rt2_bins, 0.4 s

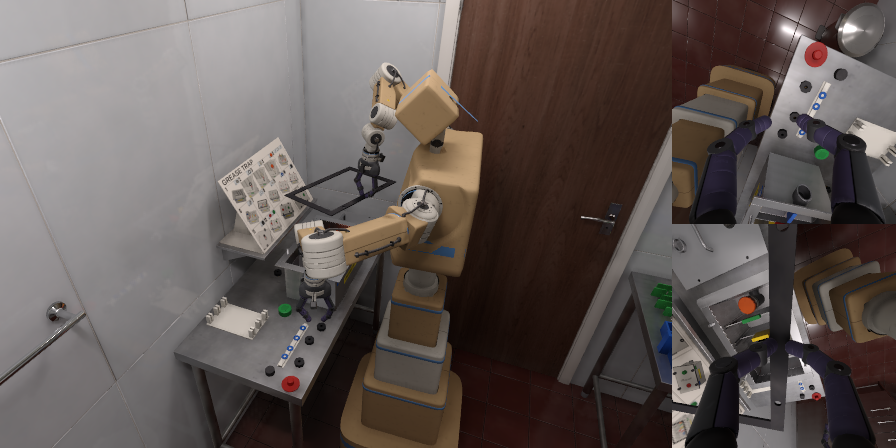R 257 -135 392, 8 -1 -100, -89 44 -7, 8, tips 0 -15 146, 0 9 144. L 276 359 226, 0 0 -100, 95 33 0, 28, tips 0 23 146, 0 -22 147. Base. Camera -60 1221 1173, 25 -80 -55, -95 -30 0

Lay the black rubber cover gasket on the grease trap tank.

0 118 178 79 122 125 182 255 128 128 128 128 128 128 128 128 128 128 128 128 199 128 128 128 128 128 128 128 128 128
